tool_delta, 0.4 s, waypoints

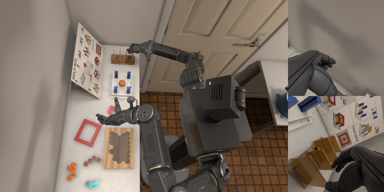R 99 1326 932, -1 89 45, -100 -1 -1, 29, tips 12 19 105, 20 60 105, 5 60 106, -8 34 56, -18 33 50. L -35 864 327, -46 52 72, 68 -31 66, 81, tips 13 10 103, 18 -89 104, 3 -90 105, -11 -90 102, -24 -88 86. Base. Camera 1432, 12 91 41, 99 -13 0

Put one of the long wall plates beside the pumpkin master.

R503500504500500500498t500503500i500498500m500497500r500500500l500500500 L500500500500500500500 B500500500
